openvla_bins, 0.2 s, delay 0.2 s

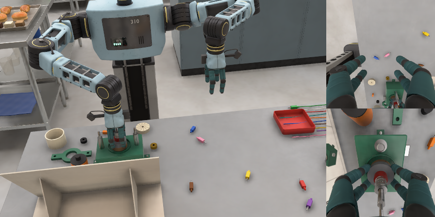R -162 113 1228, 6 82 57, -9 -57 82, 41, tips 19 -28 130, 19 29 131, -19 28 131, -19 -28 131. L 189 -90 1251, 6 82 57, 8 57 -82, 65, tips 19 41 131, 19 -40 131, -19 -40 131, -19 40 131. Base. Camera 885, -6 -82 -57

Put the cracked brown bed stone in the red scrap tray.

127 121 123 128 128 128 59 128 128 128 128 128 128 128 128 128 128 128 128 110 135 124 128 128 128 114 128 125 128 128 130 128 128 130 128 128 126 128 128 128 128
